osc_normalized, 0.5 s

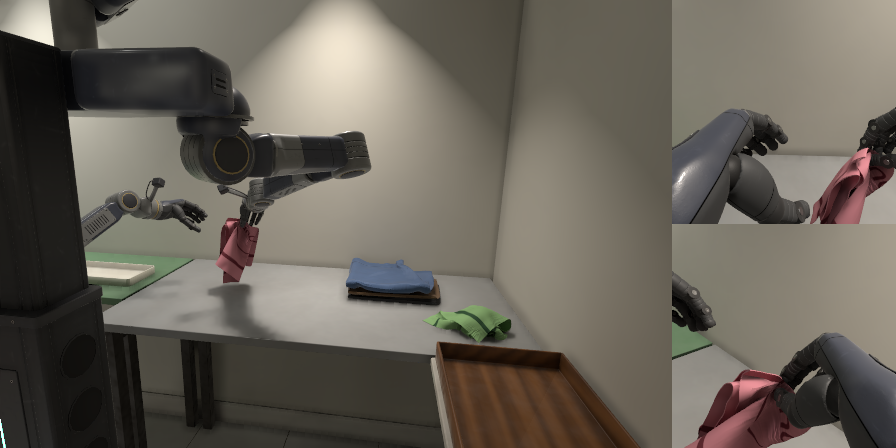R 587 -41 1003, 31 41 -86, 87 24 43, 0, tips 14 45 121, 18 60 125, 5 59 126, -13 53 121, -28 55 110. L 558 91 1008, 38 -68 -62, -92 -24 -31, 69, tips 15 -5 124, 21 -89 125, 4 -89 125, -13 -89 121, -28 -90 108. Base. Camera -549 -515 1259, 97 14 -21, 15 -99 2

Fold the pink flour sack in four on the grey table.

[-0.002, 0.000, -0.006, -0.008, 0.031, -0.006, 1.00, 0.000, 0.000, 0.000, 0.000, 0.000, 0.000, 0.000, 0.000, 0.000, 0.000, 0.000, 0.000, 0.000, 0.000, 0.000, 0.019, -0.019, 0.007, -0.021, 0.001, 0.010, -0.45, 0.000, 0.000, 0.000, 0.000, 0.000, 0.000, 0.000, 0.000, 0.000, 0.000, 0.000, 0.000, 0.004, -0.014, 0.003, 0.000, 0.000, 0.000]
